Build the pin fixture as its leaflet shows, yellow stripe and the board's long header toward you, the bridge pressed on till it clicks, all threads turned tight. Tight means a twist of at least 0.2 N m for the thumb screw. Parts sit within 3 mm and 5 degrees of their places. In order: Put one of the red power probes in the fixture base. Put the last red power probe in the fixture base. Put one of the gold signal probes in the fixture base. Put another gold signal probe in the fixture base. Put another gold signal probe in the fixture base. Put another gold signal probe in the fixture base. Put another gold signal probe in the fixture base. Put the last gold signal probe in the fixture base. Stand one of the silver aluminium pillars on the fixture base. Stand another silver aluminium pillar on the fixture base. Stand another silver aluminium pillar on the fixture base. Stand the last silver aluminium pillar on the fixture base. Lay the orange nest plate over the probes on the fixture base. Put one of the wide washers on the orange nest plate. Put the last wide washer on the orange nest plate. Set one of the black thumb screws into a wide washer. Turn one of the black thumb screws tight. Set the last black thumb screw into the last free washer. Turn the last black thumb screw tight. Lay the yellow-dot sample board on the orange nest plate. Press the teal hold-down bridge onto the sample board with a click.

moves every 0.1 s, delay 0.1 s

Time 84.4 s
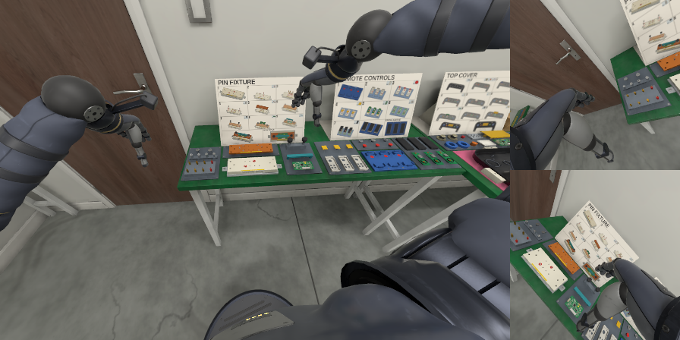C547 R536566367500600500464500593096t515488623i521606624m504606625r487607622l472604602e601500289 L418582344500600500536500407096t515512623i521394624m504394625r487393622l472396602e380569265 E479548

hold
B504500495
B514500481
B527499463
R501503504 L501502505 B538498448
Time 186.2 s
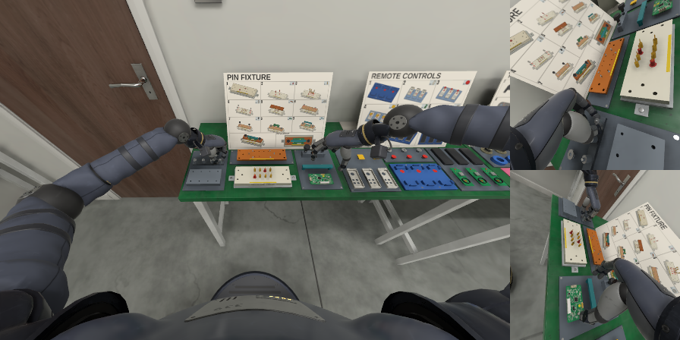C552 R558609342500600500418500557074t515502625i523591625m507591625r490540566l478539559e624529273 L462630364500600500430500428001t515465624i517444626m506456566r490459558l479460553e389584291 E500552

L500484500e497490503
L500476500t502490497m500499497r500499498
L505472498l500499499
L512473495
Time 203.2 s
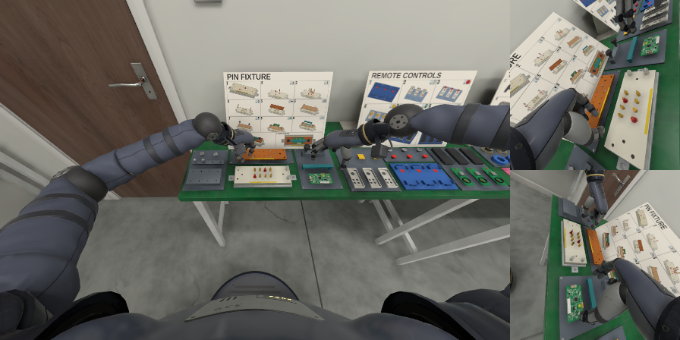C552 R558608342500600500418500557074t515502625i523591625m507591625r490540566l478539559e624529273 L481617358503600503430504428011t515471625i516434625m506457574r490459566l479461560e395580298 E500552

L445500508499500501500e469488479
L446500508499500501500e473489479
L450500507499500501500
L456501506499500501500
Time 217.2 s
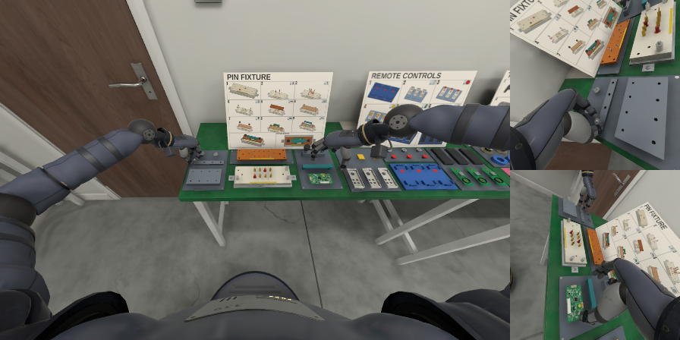C552 R558609342500600500418500557074t515502625i523591625m507591625r490540566l478539559e624529273 L437630364500600500430500428001t515466624i516444625m507456567r491460558l479460553e377577281 E500552

L500488500
L500479500m500500497r499499499
L501473499
L508472497m500499498r499499499l500499499
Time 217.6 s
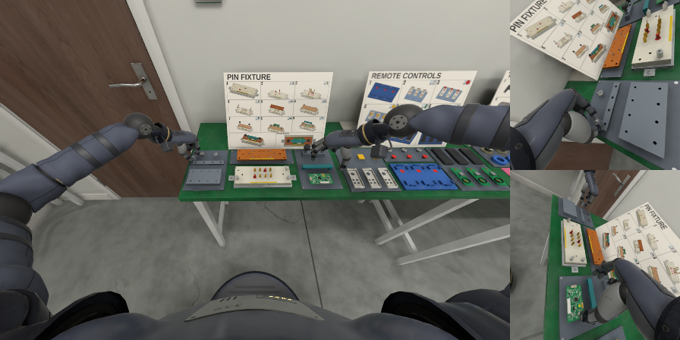C552 R558609342500600500418500557074t515502625i523591625m507591625r490540566l478539559e624529273 L437622364500600500430500428001t515466624i516444625m507456564r490459557l479459552e376574281 E500552

L517476495
L530486492
L541495489r500498499e510501513
L548500486e513502516
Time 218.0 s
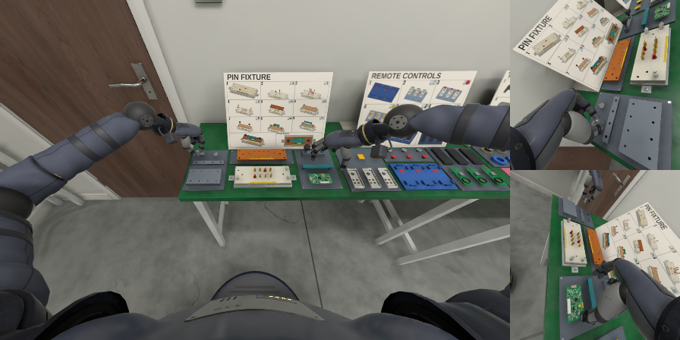C552 R558609342500600500418500557074t515502625i523591625m507591625r490540566l478539559e624529273 L449615360500600500430500428002t515466624i516444625m507455563r490458556l478459551e378573285 E500552

L551499486
L552500485
L550500486
L543502488
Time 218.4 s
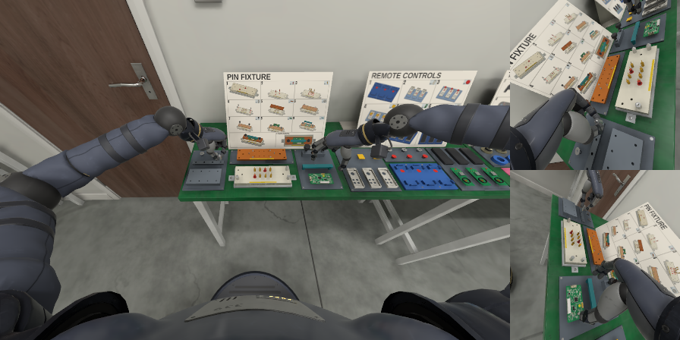C552 R558608342500600500418500557074t515502625i523591625m507591625r490540566l478539559e624529273 L471615354500600500430500428002t515466624i516444625m507455563r490457556l478458551e387576293 E500552

L534505490
L521512493
L510518496
L504517499
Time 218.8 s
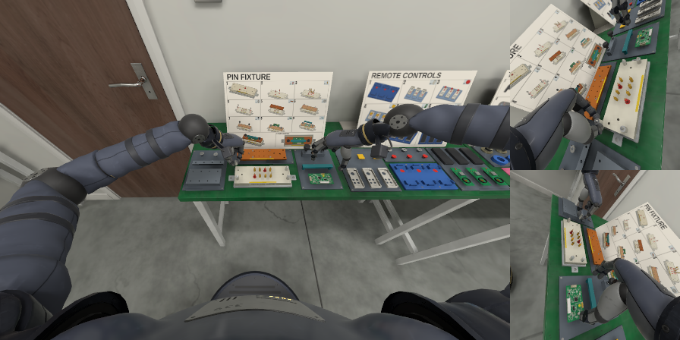C552 R558608342500600500418500557074t515502625i523591625m507591625r490540566l478539559e624529273 L481620351499600500430499428002t515466624i516444625m507455563r490457556l478458551e393579297 E500552

L501511500
L500506500
L499504500
hold
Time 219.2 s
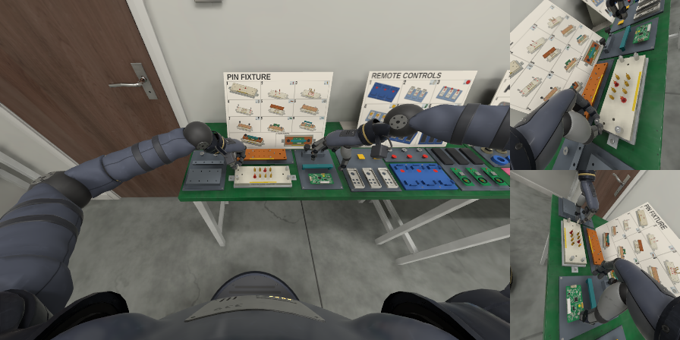C552 R558608342500600500418500557074t515502625i523591625m507591625r490540566l478539559e624529273 L481623351500600500430500428002t515466624i516444625m507455563r490457556l478458551e393581297 E500552

hold
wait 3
L501502500
L501504501
L501504500
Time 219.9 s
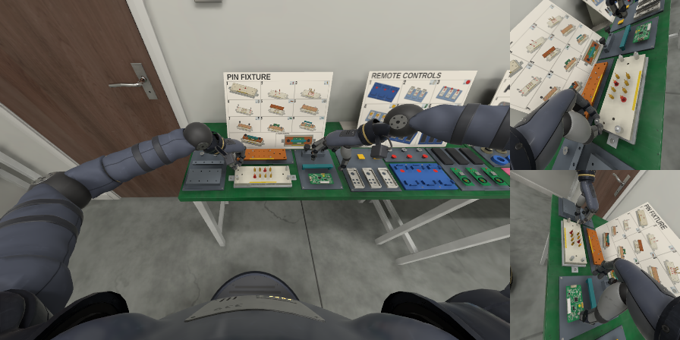C552 R558608342500600500418500557074t515502625i523591625m507591625r490540566l478539559e624529273 L481624351500600500430500428002t515466624i516444625m507455563r490457556l478458551e394582296 E500552

L500503500
L500504500
L500504500
hold
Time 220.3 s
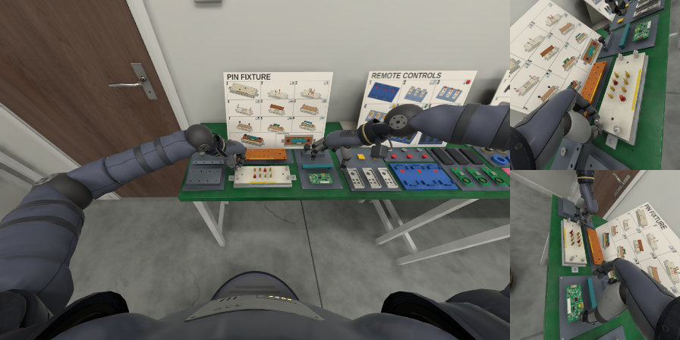C552 R558608342500600500418500557074t515502625i523591625m507591625r490540566l478539559e624529273 L482626351500600500430500428002t515466624i516444625m507455563r490457556l478458551e394582296 E500552

hold
hold
L500502500
L500503500
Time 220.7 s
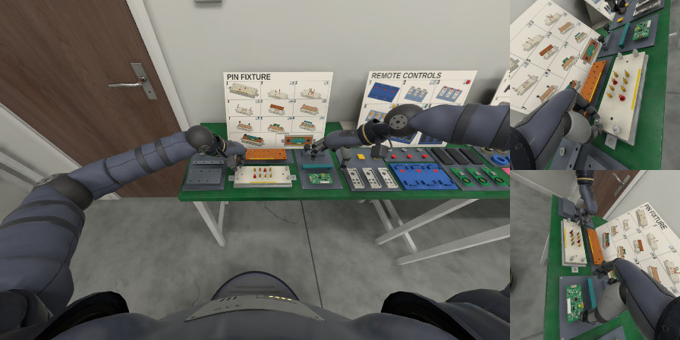C552 R558608342500600500418500557074t515502625i523591625m507591625r490540566l478539559e624529273 L482626351500600500430500428002t515466624i516444625m507455563r490457556l478458551e394583296 E500552

hold
R499500500 Lt501493498i501507498
R496500502500504500500 Lt500498499i500502499
R491501505500509500500 Lt500501500i500499500
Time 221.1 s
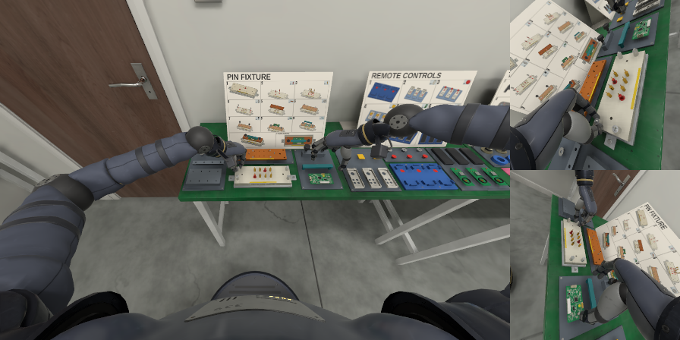C552 R558609342500600500418500557074t515502625i523591625m507591625r490540566l478539559e623528274 L482627351500600500430500428002t515466624i516443625m507455563r490457556l478458551e394583296 E500552

R483502510500512500500 L499496500t500502500i500498500
R476502514500512500500 L499491500t500503500i499497500
R472502516500511500500 L499485500t500504500i499496500e498490503
R472503516500511500500e449464531 L500482500500501500500t500503500i499495500m500500502r500501501l500501501
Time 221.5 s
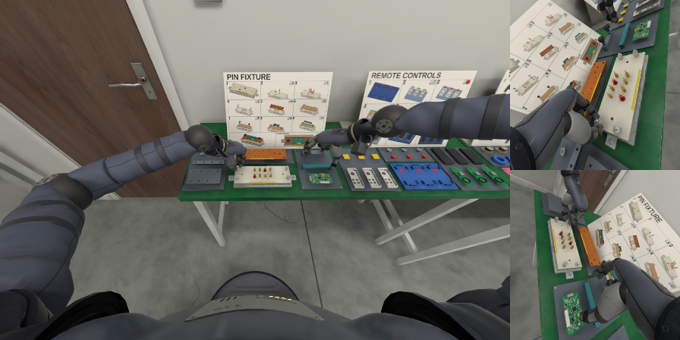C552 R550609347500600500429500570074t515502625i523591625m507591625r490540566l478539559e611516284 L481624351500600500430500428006t515469624i516441625m507455563r490457556l478458551e393581297 E500552

R472503516500511499500e451473528 L500480500t500501500m500499504r500500503l500501504
R470503517500511500500e470496523 L498478499500502500500m499500505r500501504l500501503
R468503518501511501500e488517521 L496475499500502500500i500499500m499502507r500502507l501501506
R467503520501512500500e496530522 L493475498500502500500m500502506
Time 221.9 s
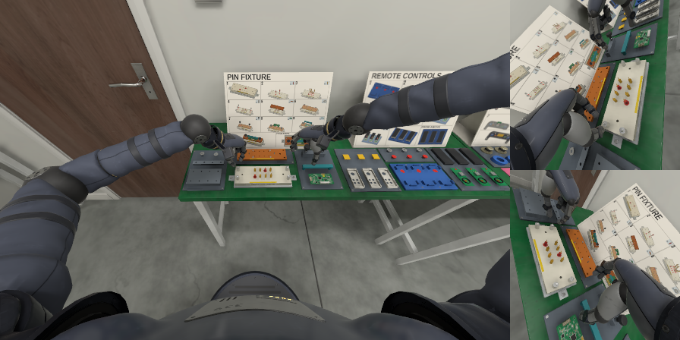C552 R537611354500600499441501580074t515502625i523591625m507591625r490540566l478539559e597513295 L481615351500600500429500430010t515470624i515436625m506455567r490458560l478460554e393576298 E500552

R463503522501514500500e498542524 L482479496500502500500m500500503r500501505l501501504
R472502516501511501500e499537518 L474485495500503500500m500500502r500500502
R488500507e501519507 L481492497m500500502
R499499501500501500500 L494497498r500500501
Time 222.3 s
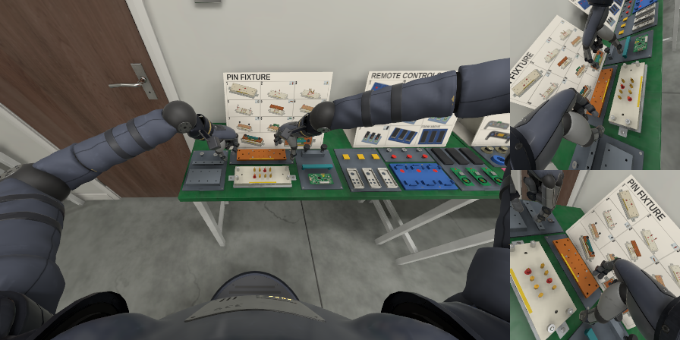C552 R524612362500600500454500589074t515502625i523591625m507591625r490540566l478539559e596526302 L473607350500600501426500432010t515470624i515436625m506457573r490460565l479461559e387572294 E500552

Lm500500502
R502500500
hold
hold
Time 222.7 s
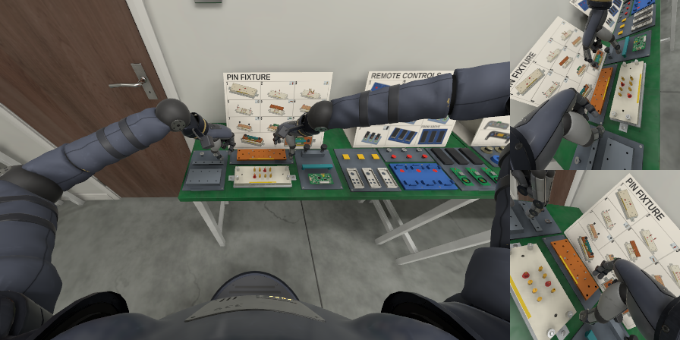C552 R524612362500600500454500589074t515502625i523591625m507591625r490540566l478539559e596526302 L472607349500600500426500432010t515470624i515436625m507457574r490460566l479461559e386572294 E500552

hold
hold
hold
hold
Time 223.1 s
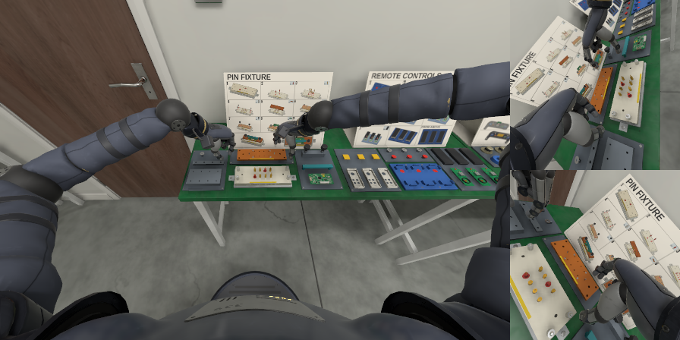C552 R525612362500600500454500589074t515502625i523591625m507591625r490540566l478539559e596526302 L472607349500600500426500432010t515470624i515436625m507457574r490460566l479461559e386572294 E500552

hold
hold
R504499501501501499500
R512496502501502498500
R523492502502502496500
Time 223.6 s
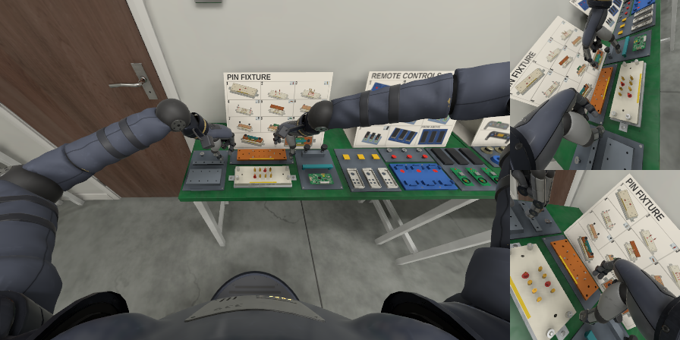C552 R526612362501600501455500589074t515502625i523591625m507591625r490540566l478539559e597526301 L473607349500600500426500432010t515470624i515436625m507457574r490460566l479461559e386572294 E500552

R535488502503503494500
R545485502503505493500e523492479
R554482500503506492500e527493474
R562481496503506490500e529492468
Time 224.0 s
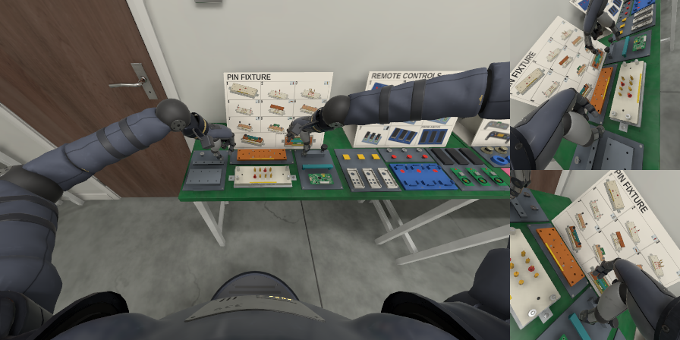C552 R543606363510599504461500592074t515502625i523591625m507591625r490540566l478539559e606522292 L473607349500600500426500432010t515470624i515436625m507457574r490460566l479461559e386572294 E500552

R566480491503507490500e531493463
R567480484502508490500e532496458
R567481477501508490500e533503454
R564485471499508492500e532509451
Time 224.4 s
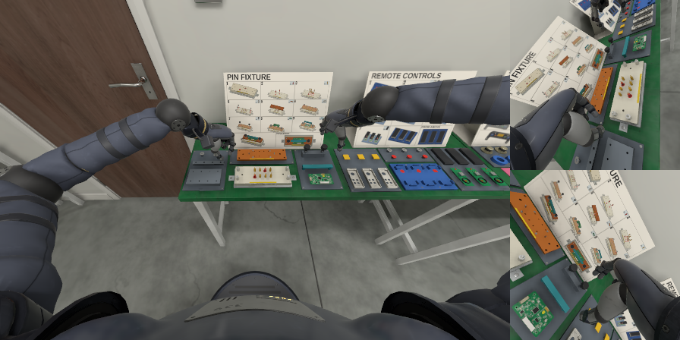C552 R575597357526596506472501596074t515502625i523591625m507591625r490540566l478539559e620521274 L473607349500600500426500432010t515470624i515436625m507457574r490460566l479461559e386572294 E500552

R557490466498507494500
R547496463497506495500
R536502461496504498500
R524506463495503501500e518536460
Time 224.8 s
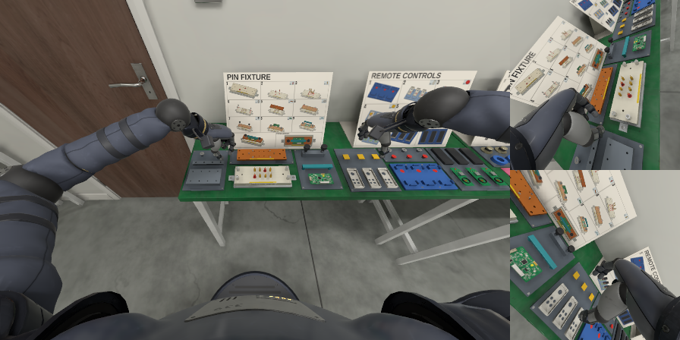C552 R595594343532595502480505598074t515502625i523591625m507591625r490540566l478539559e632532253 L472607350500600500426500432010t515470624i515436625m507457574r490460566l479461559e386572294 E500552

R512510466496502504500e513540465
R499512470496500506500e510547472
R487513476497498509500e504548480
R479513482498496510500e500546488 Le500500500
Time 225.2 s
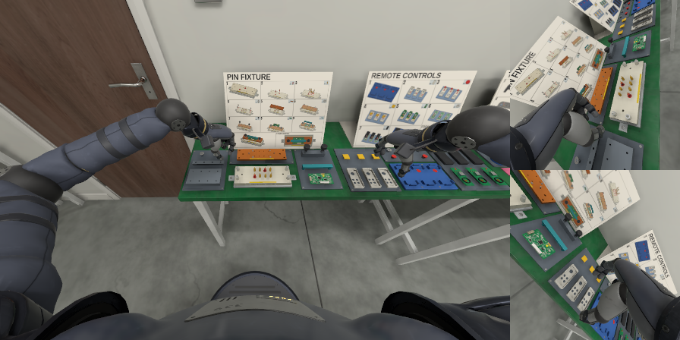C552 R597599329525597496481509598074t515502625i523591625m507591625r490540566l478539559e636552240 L472607350500600500426500432010t515470624i515436625m507457574r490460566l479461559e386572294 E500552

R471510487499494510500e497547495
R466506491500493509500e494543503
R466504493500492509500e492538507
R467501496500492508500e492533510
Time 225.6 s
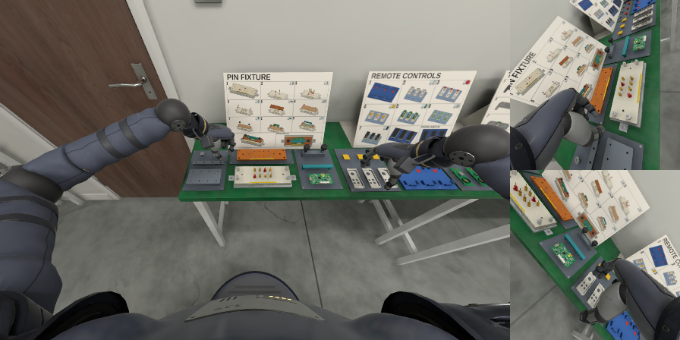C552 R584603324511599497471506595074t515502625i523591625m507591625r490540566l478539559e634571240 L472607350500600500426500432010t515470624i515436625m507457574r490460566l479461559e386572294 E500552

R470499497501492507500e491528511
R474498497501493505500e491523511
R479498498501494504500e493518509
R486498499501496503500e495512506
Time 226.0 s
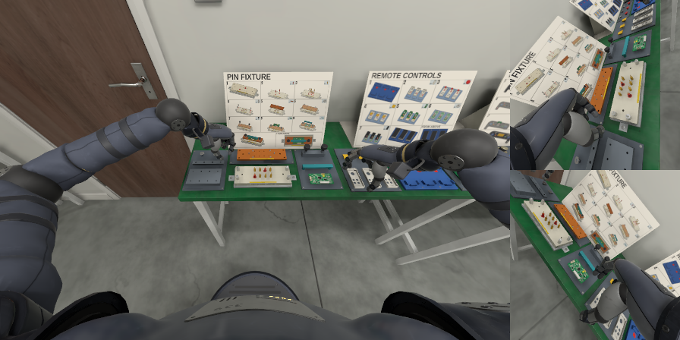C552 R572602323502600499460501592074t515502625i523591625m507591625r490540566l478539559e630581245 L473607349500600500426500432010t515470624i515436625m507457574r490460566l479461559e386572294 E500552

R492499499
hold
hold
R500500501
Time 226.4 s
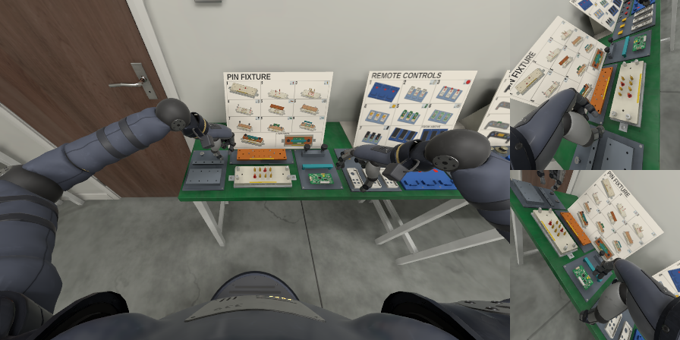C552 R569602322500600500458500591074t515502625i523591625m507591625r490540566l478539559e630583246 L473607349500600500426500432010t515470624i515436625m507457574r490460566l479461559e386572294 E500552

R497501503500501500500
R492502506500503500500
R485503511500504500500
R479504517500504500500
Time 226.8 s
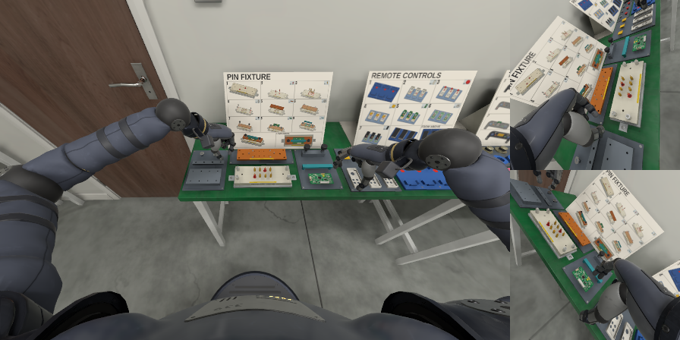C552 R565603325500600500461500592074t515502625i523591625m507591625r490540566l478539559e627586251 L472607350500600500426500432010t515470624i515436625m507457574r490460566l479461559e386572294 E500552

R472505523500505500500
R466506527500505500500
R461507530501505500500
R459508532501506500500
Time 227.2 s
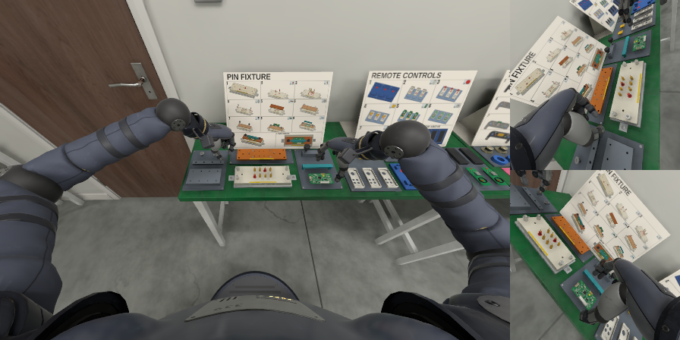C552 R551605336500600500468500595074t515502625i523591625m507591625r490540566l478539559e615595270 L472607349499600500426500432010t515470624i515436625m507457574r490460566l479461559e386572294 E500552

R459508533501506500500
R459507532500506500500
R459508532500506500500
R459508533501506500500
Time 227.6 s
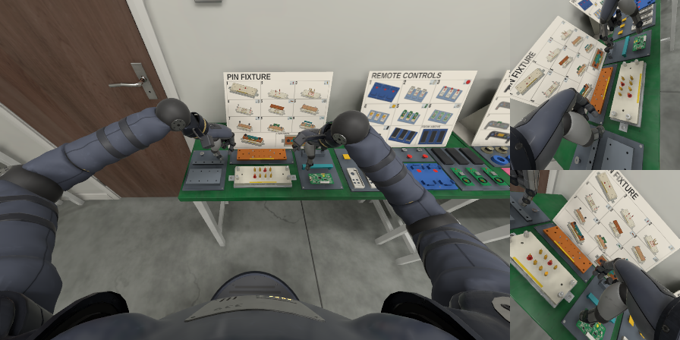C552 R533609351500600499476501597074t515502625i523591625m507591625r490540566l478539559e596600287 L473607349499600500426500432010t515470624i515436625m507457574r490460566l479461559e386572294 E500552

R459508533501506500500
R459508532501506500500
R460508531501506500500
R463508530501506501500
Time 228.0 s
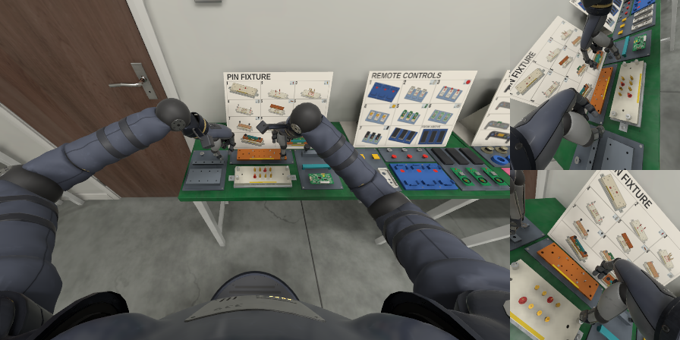C552 R516612365501600499485501599074t515502625i523591625m507591625r490540566l478539559e578600298 L473607349499600500426500432010t515470624i515436625m507457574r490460566l479461559e386572294 E500552

R469511525501506501500
R477516519501505500500
R487520511501505500500
R495521505500505501500
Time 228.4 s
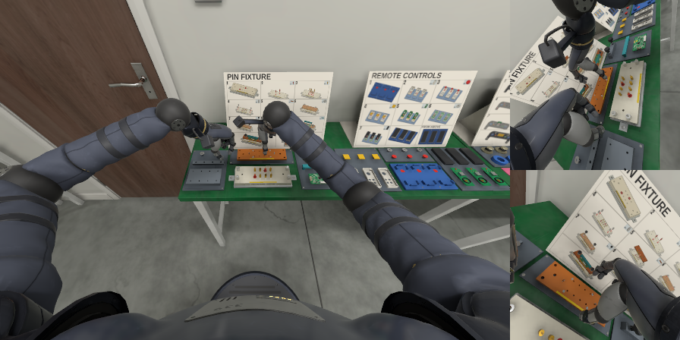C552 R505618373501600500493500600074t515502625i523591625m507591625r490540566l478539559e566599302 L473607349500600500426500432010t515470624i515436625m507457574r490460566l479461559e386572294 E500552

R500517501500504501500
R501511500501503501500
R501507500501502500500
hold
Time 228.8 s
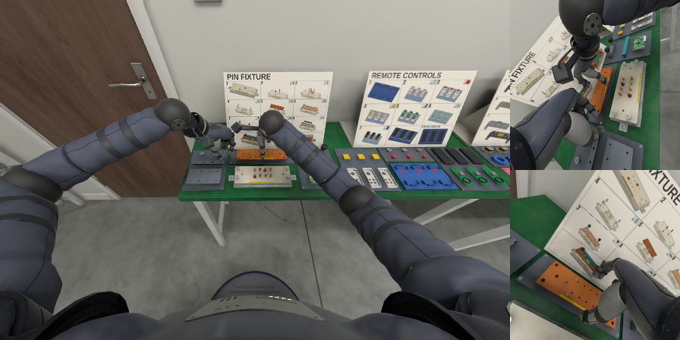C552 R505624374500600500498500600074t515502625i523591625m507591625r490540566l478539559e565602300 L473607349500600500426500432010t515470624i515436625m507457574r490460566l479461559e386572294 E500552

R500501500
hold
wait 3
R500504499
R499508499499501500500
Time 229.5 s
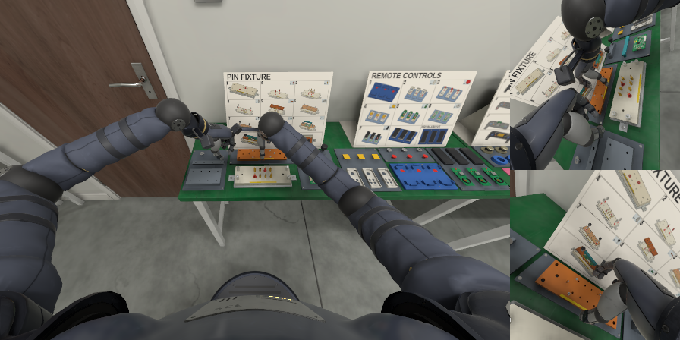C552 R505624374500600501498499600074t515502625i523591625m507591625r490540566l478539559e565602300 L473607349500600500426500432010t515470624i515436625m507457574r490460566l479461559e386572294 E500552

R499512499
R499513499
R500512500
R501510500
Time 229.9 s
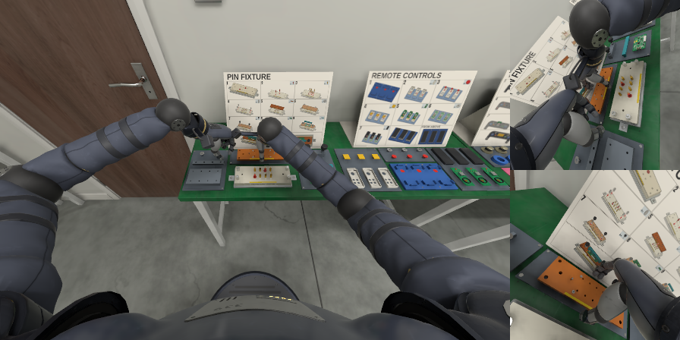C552 R504630373500600500499500600074t515502625i523591625m507591625r490540566l478539559e564604299 L473607349500600500426500432010t515470624i515436625m507457574r490460566l479461559e386572294 E500552

hold
R500502500
Rm499501500
Rt500503500i500495500m500495500
Rm500495500
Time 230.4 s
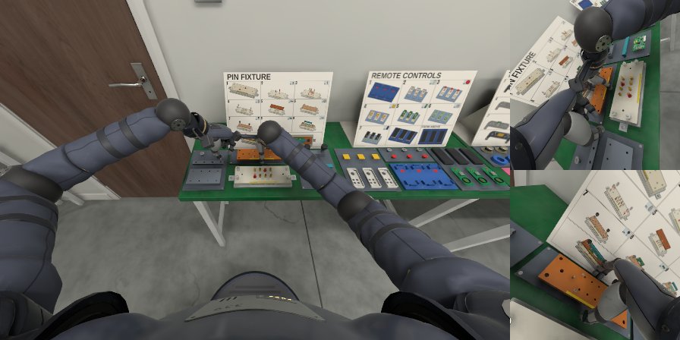C552 R504631373500600500499500600074t515502625i523591625m506590625r490540566l478539559e565604298 L473607350500600500426500432010t515470624i515436625m507457574r490460566l479461559e386572294 E500552

Rt500503500m500495500
Rt500503500i500495500m500495500
Rt500503500m500495500
Rt500503500i500495500m500495500
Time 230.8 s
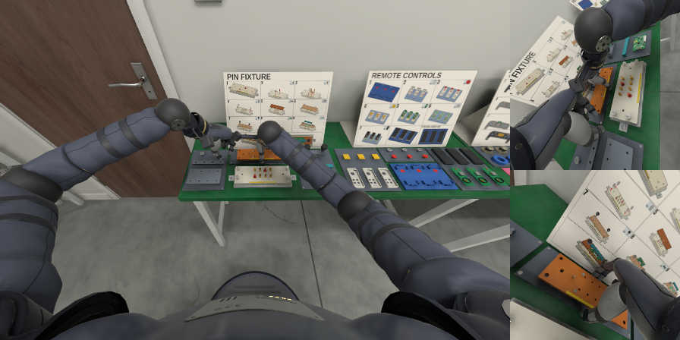C552 R504631373500600500499500600063t515506625i523584625m506583625r490540566l478539559e564604298 L473607349500600500426500432010t515470624i515436625m507457574r490460566l479461559e386572294 E500552

Rt500503500i500495500m500501500
Rt500504500i500495500m500502500
Rt500499500i501500500m500499500
Rt500507500i500497500m500494499r500500499
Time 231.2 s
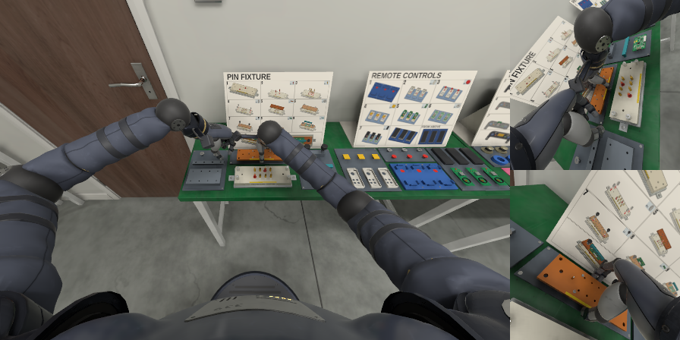C552 R504631373500600500499500600059t515508625i524581626m507582625r490540566l478539559e564604298 L473607349500600500426500432010t515470624i515436625m507457574r490460566l479461559e386572294 E500552

Rt501516499i499493499m500490498r500500497l501500497
Rt501523498i499489499m500489498
Rr500500497
Rt501523497i499488499m499489498r500500497l500500498
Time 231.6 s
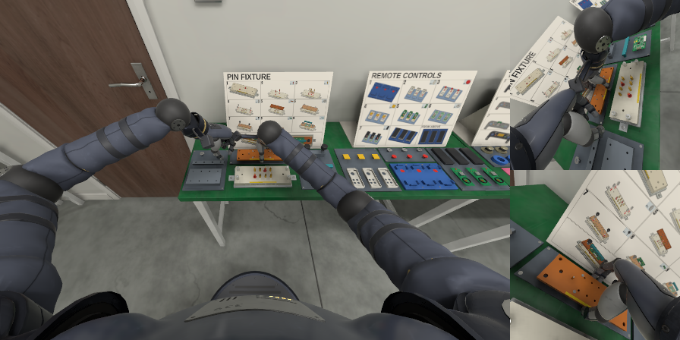C552 R504631373500600500499500600055t515510625i524579626m507579625r490540562l479539556e564604298 L473607349500600500426500432010t515470624i515436625m507457574r490460566l479461559e386572294 E500552

Rl500500498
Ri499488498r500500497l500501498
Rr500500497l501501498
R501497500
R501493500r500501498l500501498
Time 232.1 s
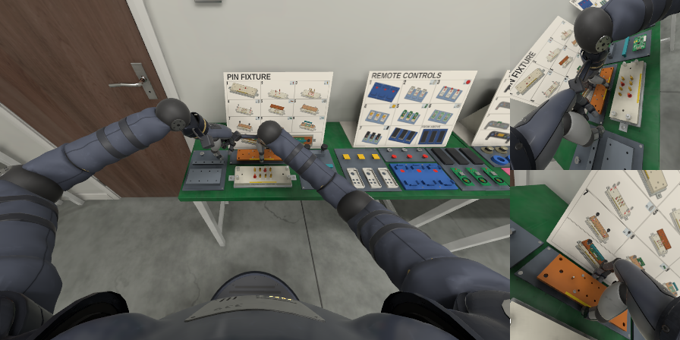C552 R504631373500600500499500600055t515510625i523579625m506579625r491540559l479540554e565604298 L473607349500600500426500432010t515470624i515436625m507457574r490460566l479461559e386572294 E500552

R500485500
R499476499
R500472494r499501499l500501499
R500473487e504493504
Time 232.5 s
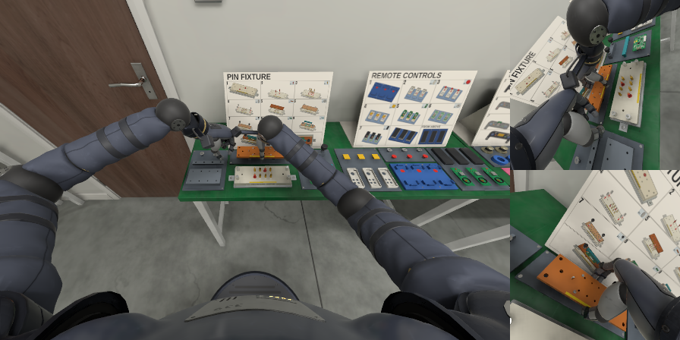C552 R504624373500600500499500600055t515510625i523579625m506579625r491541557l479541552e564602300 L473607349500600500426500432010t515470624i515436625m507457574r490460566l479461559e386572294 E500552

R501480476e512493502
R501489464r500501499l500500499e518497498
R501497458e516505493
R500500457499500500500e511510490
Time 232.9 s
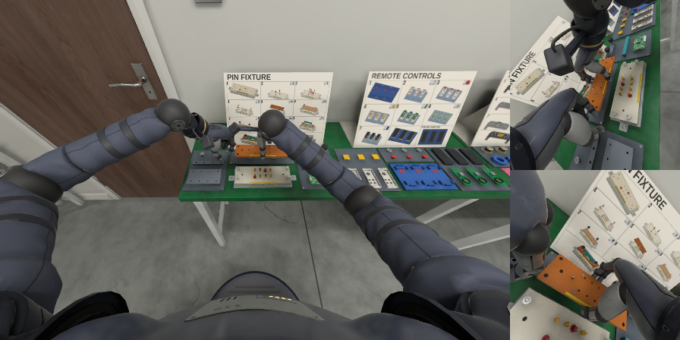C552 R505617361500600500499500600055t515510625i523579625m506579625r490542556l478542551e571602299 L473607349500600500426500432010t515470624i515436625m507457574r490460566l479461559e386572294 E500552

R500502463
R500504472
R500506482
R500507491
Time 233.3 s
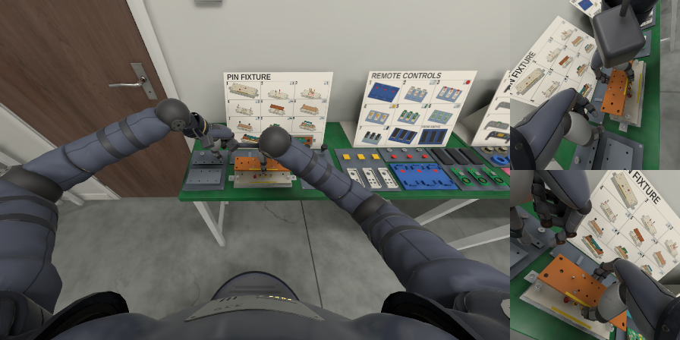C552 R505618347500600500499500600055t515510625i523579625m506579625r490542556l478542551e573606295 L473607349500600500426500432010t515470624i515436625m507457574r490460566l479461559e386572294 E500552

R500506497499500500500
R500504500
R500502500
hold
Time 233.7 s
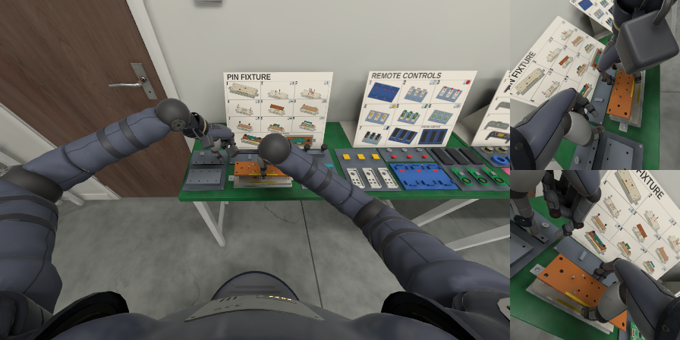C552 R505620346500600499499501600055t515510625i523579625m506579625r490542556l478542551e573606294 L473607349500600500426500432010t515470624i515436625m507457574r490460566l479461559e386572294 E500552

hold
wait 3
R499501502500499499500
R499502503500499498500
R500503502
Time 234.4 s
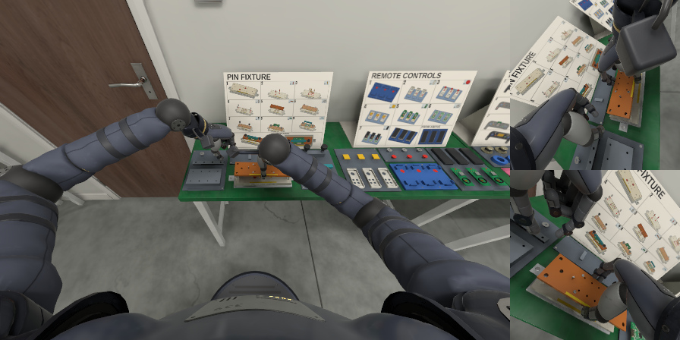C552 R505621346501600499498501600055t515510625i523579625m506579625r490542556l478542551e573606295 L473607349500600500426500432010t515470624i515436625m507457574r490460566l479461559e386572294 E500552

R500503500
R500503500
R500503500
R500504500
